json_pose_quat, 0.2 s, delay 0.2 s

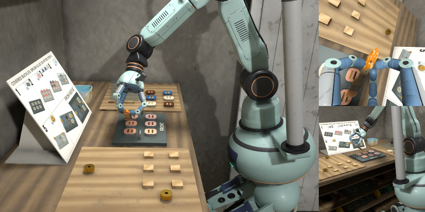R 451 141 115, 19 59 -78, 98 -13 14, 18, tips 0 -24 132, 13 8 129, -8 8 129. Base. Camera 361 1170 539, -3 -93 -36, -100 2 3
{"arm": {"position": [0.451, 0.141, 0.115], "rotation": [0.163, -0.697, -0.637, -0.285], "gripper": 0.018, "thumb": [0.000, -0.024, 0.132], "index": [0.013, 0.008, 0.129], "middle": [-0.008, 0.008, 0.129]}, "base": [0.000, 0.000, 0.000]}

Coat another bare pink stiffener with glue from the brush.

{"arm": {"position": [0.405, 0.121, 0.119], "rotation": [0.176, -0.698, -0.633, -0.284], "gripper": 0.002, "thumb": [0.000, -0.009, 0.124], "index": [0.010, -0.003, 0.123], "middle": [-0.006, -0.006, 0.123]}}
